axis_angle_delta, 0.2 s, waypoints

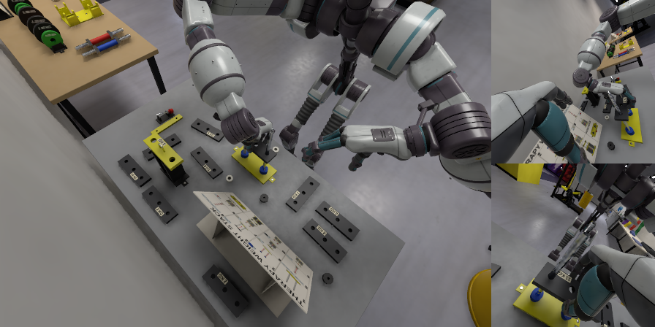R 575 -3 161, -1 1 -100, -100 0 1, 50, tips 22 21 153, 31 91 155, 6 91 155. L 598 263 384, 18 -24 -95, -59 75 -30, 119, tips 21 14 152, 30 -130 154, 6 -130 154. Base. Camera 983 302 881, -38 -33 -87, -70 72 3

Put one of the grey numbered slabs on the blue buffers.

right position: -0.1 0.0 -3.7; rotation: 0.49 -0.87 0.00 0.3; gripper: 3.5; thumb: 0.3 3.7 -1.0; index: -0.1 -2.4 -0.7; middle: 0.0 -1.3 -0.4
left position: -0.1 0.0 0.1
base: 0.0 0.0 0.0
